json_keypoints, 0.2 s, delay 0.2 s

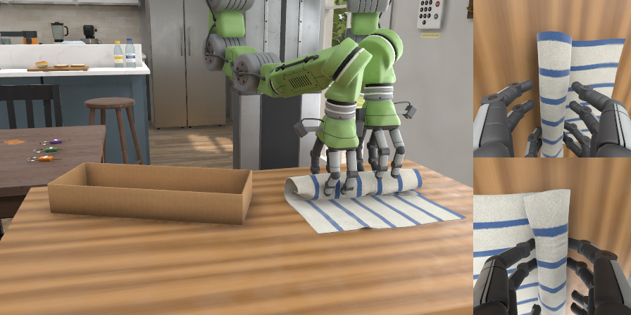R 467 -57 36, -15 0 -99, -99 -1 15, 43, tips 19 -30 147, 18 29 146, -18 29 146, -18 -30 146. L 459 54 55, 15 0 -99, 99 1 15, 59, tips 18 38 146, 18 -37 147, -18 -38 147, -18 38 146. Base. Camera 1277 -434 340, -94 20 -28, 21 98 0
{"right": {"points": [484.5, -57.2, 155.0, 497.8, -56.9, 31.6, 435.4, -57.2, 41.0], "thumb": [18.7, -30.1, 146.5], "index": [18.4, 29.0, 146.2], "middle": [-18.4, 29.0, 146.5], "ring": [-18.4, -30.2, 146.3]}, "left": {"points": [441.4, 53.9, 173.4, 498.7, 54.4, 60.7, 420.2, 53.5, 48.8], "thumb": [18.0, 37.9, 146.3], "index": [18.4, -37.5, 146.6], "middle": [-18.4, -37.6, 146.7], "ring": [-18.4, 37.8, 146.4]}, "base": [0.0, 0.0, 0.000]}

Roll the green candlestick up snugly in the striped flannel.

{"right": {"points": [529.3, -56.3, 139.2, 496.0, -56.6, 21.5, 453.4, -56.8, 43.2], "thumb": [18.6, -11.0, 141.4], "index": [18.4, 3.5, 138.5], "middle": [-18.4, 2.4, 137.7], "ring": [-18.4, -3.7, 138.5]}, "left": {"points": [410.0, 53.7, 142.4, 493.9, 54.5, 50.3, 434.7, 53.8, 20.3], "thumb": [18.0, 32.4, 146.3], "index": [18.4, -32.0, 146.5], "middle": [-18.4, -32.1, 146.7], "ring": [-18.4, 32.3, 146.3]}, "base": [-0.1, 0.1, 0.000]}
